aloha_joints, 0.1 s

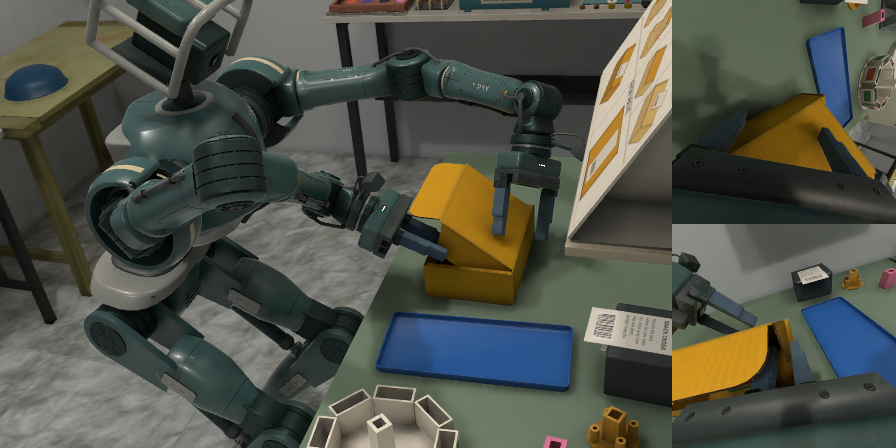R joints 124 20 -127 130 -145 80 129, 495 -79 830, 92 -1 -38, -3 -100 -5, 20. L joints 96 14 -91 49 -55 76 2, 603 9 814, -4 -57 -82, -50 -70 51, 100. Torso joints 156. Base. Camera 783 -1037 1529, -37 76 -53, 93 35 -14
[1.676, 0.238, -1.593, 0.847, -0.968, 1.330, 0.032, 0.91, 2.168, 0.347, -2.220, 2.264, -2.537, 1.404, 2.257, 0.18, 0.156, 0.000, 0.000, 0.000]

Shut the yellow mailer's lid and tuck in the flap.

[1.676, 0.238, -1.594, 0.849, -0.969, 1.329, 0.032, 0.91, 2.181, 0.347, -2.218, 2.286, -2.527, 1.415, 2.267, 0.18, 0.156, 0.000, 0.000, 0.000]
